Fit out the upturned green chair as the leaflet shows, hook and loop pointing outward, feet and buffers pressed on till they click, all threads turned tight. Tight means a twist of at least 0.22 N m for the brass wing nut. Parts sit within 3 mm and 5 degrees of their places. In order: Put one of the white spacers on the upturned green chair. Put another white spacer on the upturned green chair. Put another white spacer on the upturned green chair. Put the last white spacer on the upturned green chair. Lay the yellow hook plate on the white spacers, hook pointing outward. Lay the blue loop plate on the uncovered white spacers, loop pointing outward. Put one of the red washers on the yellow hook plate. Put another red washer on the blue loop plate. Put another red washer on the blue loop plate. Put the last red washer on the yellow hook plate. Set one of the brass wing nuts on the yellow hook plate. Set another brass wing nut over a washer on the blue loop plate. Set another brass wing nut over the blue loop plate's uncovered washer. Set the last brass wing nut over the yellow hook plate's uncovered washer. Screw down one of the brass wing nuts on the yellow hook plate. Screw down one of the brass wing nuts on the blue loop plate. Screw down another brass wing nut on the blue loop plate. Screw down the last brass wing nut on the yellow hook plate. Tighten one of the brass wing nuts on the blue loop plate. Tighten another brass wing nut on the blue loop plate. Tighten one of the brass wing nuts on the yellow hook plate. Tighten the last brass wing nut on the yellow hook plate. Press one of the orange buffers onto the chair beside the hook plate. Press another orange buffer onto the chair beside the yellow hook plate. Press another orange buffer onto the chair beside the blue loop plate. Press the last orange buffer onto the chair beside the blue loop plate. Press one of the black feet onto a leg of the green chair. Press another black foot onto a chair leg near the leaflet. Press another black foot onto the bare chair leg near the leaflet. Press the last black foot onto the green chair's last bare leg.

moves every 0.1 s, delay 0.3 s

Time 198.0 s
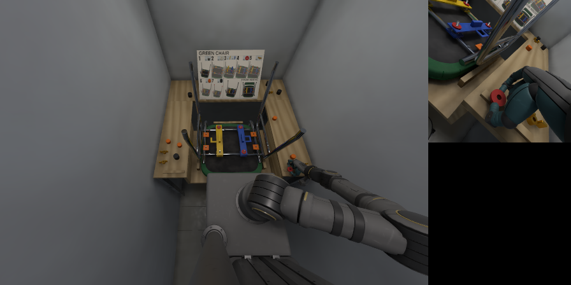C561 R603689312485599498487500599012t514521591i515555591m505536555e595581244 E500562

R496484515500493500500
R493479526500486500500
R490479534500481500500
R487482540500477500500
R485485543500475499500
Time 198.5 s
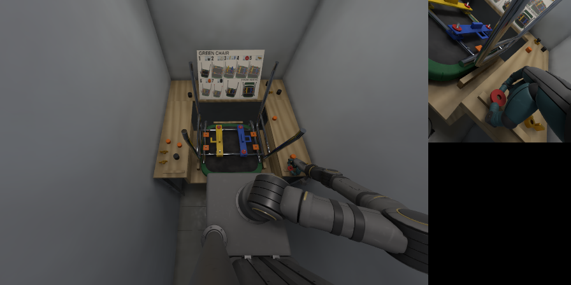C562 R607687312486599498484500599012t514521591i515555591m505537554e600580244 E500562

R483488544499475499500
R483489544499474499500
R482490544499474499500
R481491543499474499500
